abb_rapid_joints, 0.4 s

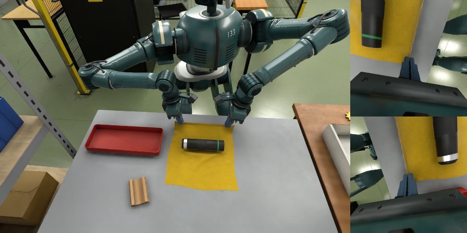R joints 81 66 -79 136 -91 82 -5, 330 -187 40, 7 20 -98, 97 -25 2, 2. L joints 118 17 -120 108 -62 53 -31, 383 -1 41, -5 -20 -98, -96 27 -1, 2. Torso joints 264. Base. Camera 884 -254 694, -66 5 -75, 14 99 -5
T_ROB_R: MoveAbsJ [81.0,65.5,-79.4,136.1,-90.9,82.2,-5.2], vmax, fine, tool0;
T_ROB_R: g_MoveTo 1.7;
T_ROB_L: MoveAbsJ [118.1,17.0,-120.4,107.7,-61.6,52.6,-31.3], vmax, fine, tool0;
T_ROB_L: g_MoveTo 1.7;
Set_torso [264.4];
Set_base [0.0,0.0,0.0];

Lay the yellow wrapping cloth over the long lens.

T_ROB_R: MoveAbsJ [86.0,62.5,-75.1,125.3,-83.5,88.4,-12.3], vmax, fine, tool0;
T_ROB_R: g_MoveTo 0.0;
T_ROB_L: MoveAbsJ [117.7,15.2,-115.0,94.3,-55.6,63.0,-39.8], vmax, fine, tool0;
T_ROB_L: g_MoveTo 0.0;
